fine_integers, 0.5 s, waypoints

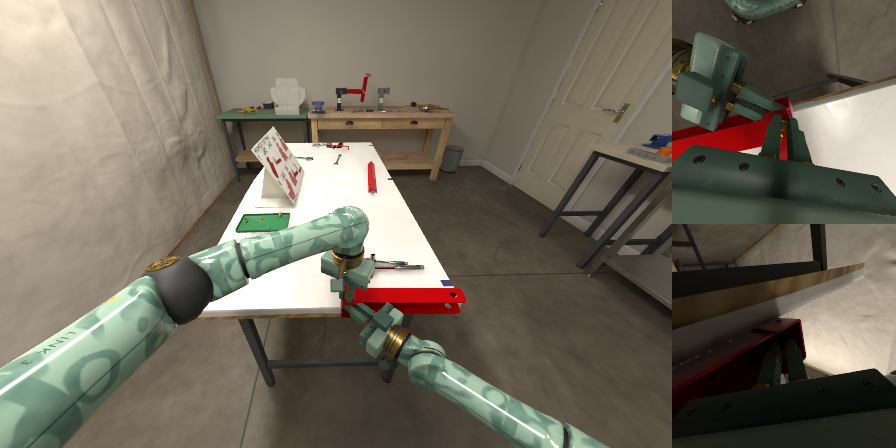R 528 -34 37, 68 73 1, -73 68 -1, 10. L 530 -25 71, 0 -1 -100, 47 88 -1, 10. Base. Head 0 35. Camera 178 0 531, 82 0 -57, 0 -100 0
52833,-3431,3700,-6440,14575,6322,989,52954,-2508,7107,7645,30465,-90,993,0,0,0,10,6118

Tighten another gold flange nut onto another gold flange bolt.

52879,-3451,3646,-6444,14589,6304,0,53017,-2373,7052,11043,29417,-93,0,-8,-3,-1,8,6122
